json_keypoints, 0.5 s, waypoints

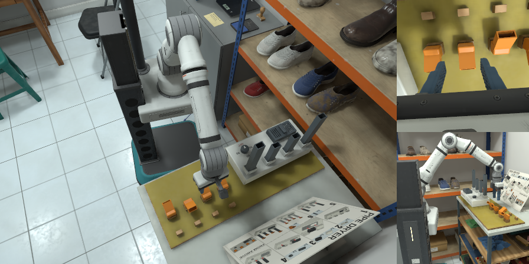R 74 -568 134, 0 -1 -100, -98 -21 0, 54. Base. Camera -71 -888 1044, 15 51 -84, 97 -26 2
{"arm": {"points": [74.3, -567.1, 253.9, 110.8, -559.9, 133.9, 38.1, -575.6, 133.9]}, "base": [0.0, 0.0, 0.000]}

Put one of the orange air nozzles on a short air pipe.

{"arm": {"points": [67.4, -568.3, 233.1, 103.5, -561.4, 113.0, 30.8, -577.2, 113.2]}}
